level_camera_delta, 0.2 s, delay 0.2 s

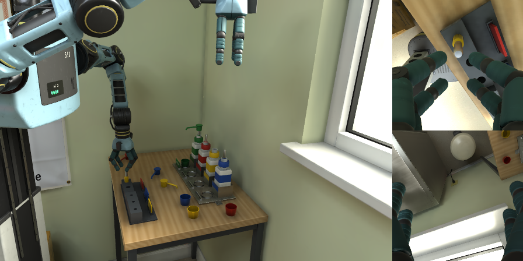R 72 41 670, 0 100 0, 7 0 100, 112, tips 19 -66 131, 19 66 131, -19 66 131, -19 -66 131. L -285 533 1123, 0 100 0, 98 0 -18, 23, tips 18 20 131, 19 -20 131, -19 -20 131, -19 19 131. Base. Camera 642, 1 31 95, 100 -4 0

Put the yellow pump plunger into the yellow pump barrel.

R501500500 L501523500500500500487t500493500i500508500m500508500r500494500 B500500500
